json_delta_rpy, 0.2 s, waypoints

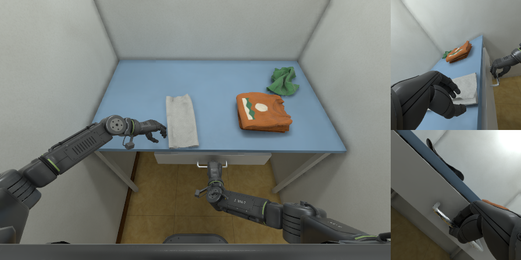R 466 -71 710, 50 -1 -87, 87 1 50, 0, tips 13 36 103, 18 44 104, 3 42 104, -10 44 103, -23 48 93. L 520 148 886, 0 -26 -97, -58 79 -21, 22, tips 13 -22 105, 18 -57 105, 3 -57 105, -10 -57 103, -24 -58 92. Base. Head 0 54. Camera 131 1 1497, 58 0 -82, 0 -100 0

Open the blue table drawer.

{"right": {"position": {"x": -8.7, "y": 0.6, "z": 2.2}, "rotation": {"roll": 0.4, "pitch": 0.1, "yaw": -0.4}, "thumb": {"thumb_x": 3.8, "thumb_y": 27.2, "thumb_z": -15.8}, "index": {"index_x": -1.5, "index_y": -15.0, "index_z": -7.0}, "middle": {"middle_x": 0.7, "middle_y": -4.7, "middle_z": -3.2}, "ring": {"ring_x": 0.3, "ring_y": -5.7, "ring_z": -2.7}, "little": {"little_x": 1.1, "little_y": -5.7, "little_z": -1.6}}, "left": {"position": {"x": -1.0, "y": -0.2, "z": 0.7}, "rotation": {"roll": 0.0, "pitch": -0.1, "yaw": 0.0}, "thumb": {"thumb_x": 0.0, "thumb_y": -0.1, "thumb_z": 0.0}, "index": {"index_x": 0.1, "index_y": -0.2, "index_z": 0.1}, "middle": {"middle_x": 0.0, "middle_y": -0.4, "middle_z": 0.1}, "ring": {"ring_x": 0.0, "ring_y": -0.2, "ring_z": 0.0}, "little": {"little_x": 0.1, "little_y": 0.1, "little_z": 0.3}}, "base": {"forward": 0.1, "left": 0.1, "turn_left": 0.0}}
